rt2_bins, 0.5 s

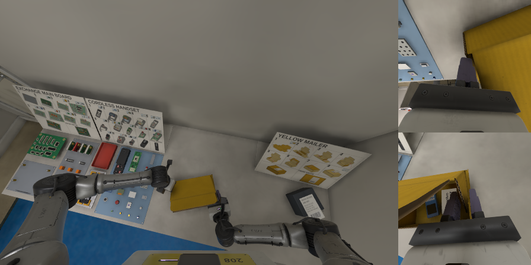R 195 -77 126, 80 15 -58, 19 -98 2, 22. L 235 165 90, -21 -4 -98, -35 -93 11, 0. Base. Head 0 69. Camera 216 0 921, 36 0 -93, 0 -100 0

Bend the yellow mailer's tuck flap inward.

0 96 124 149 113 122 154 146 128 128 128 128 128 128 255 128 128 128 128 128
